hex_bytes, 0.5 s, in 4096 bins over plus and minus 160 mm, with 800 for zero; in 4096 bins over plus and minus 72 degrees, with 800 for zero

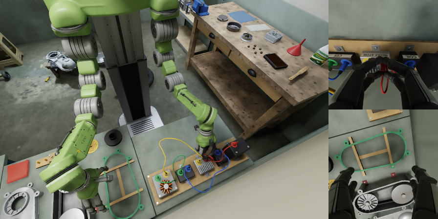R -235 670 63, 7 100 -5, 17 -6 -98, 126, tips 18 -74 147, 18 74 147, -18 74 147, -18 -74 147. L 238 754 232, 17 91 -39, 92 0 40, 0, tips 18 5 147, 18 -6 148, -18 -10 146, -18 9 146. Base. Camera 830, 2 83 56, 100 -3 0

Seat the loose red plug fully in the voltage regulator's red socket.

800800800800800800000800800800800800800800800800800800800800800800800800800FFF8007B47DB80086F7C28008727C88007977C9800800800
